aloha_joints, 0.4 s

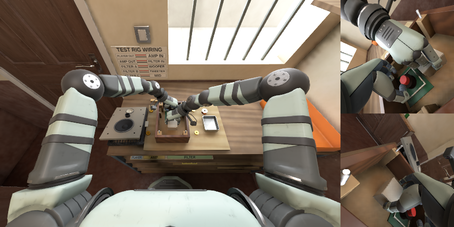R joints 113 17 38 99 4 -19 -90, 459 -11 58, 1 1 -100, 0 100 1, 35, tips 13 7 105, 12 70 105, 6 38 53, -8 36 47. L joints 110 7 33 76 -4 -33 -82, 537 -10 74, 0 0 -100, -1 100 0, 22, tips 14 -15 91, 13 -63 92, 5 -36 62, -8 -34 56. Torso joints 755. Base. Head 0 55. Camera 127 0 637, 57 0 -82, 0 -100 0
[1.928, 0.117, 0.584, 1.329, -0.065, -0.584, -1.424, 0.27, 0.014, -0.015, 0.091, 0.013, -0.063, 0.092, 0.005, -0.036, 0.062, -0.008, -0.034, 0.056, 1.976, 0.300, 0.657, 1.734, 0.064, -0.329, -1.578, 0.43, 0.013, 0.007, 0.105, 0.012, 0.070, 0.105, 0.006, 0.038, 0.053, -0.008, 0.036, 0.047, 0.755, 0.000, 0.000, 0.000, 0.002, 0.960]

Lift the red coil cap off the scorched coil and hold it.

[1.866, 0.102, 0.570, 1.284, -0.082, -0.572, -1.441, 0.16, 0.014, -0.020, 0.091, 0.014, -0.055, 0.092, 0.005, -0.036, 0.062, -0.008, -0.034, 0.056, 1.956, 0.296, 0.651, 1.720, 0.058, -0.327, -1.585, 0.20, 0.018, 0.061, 0.082, 0.020, 0.018, 0.079, 0.006, 0.038, 0.053, -0.008, 0.036, 0.048, 0.754, 0.000, 0.000, 0.000, 0.002, 0.959]
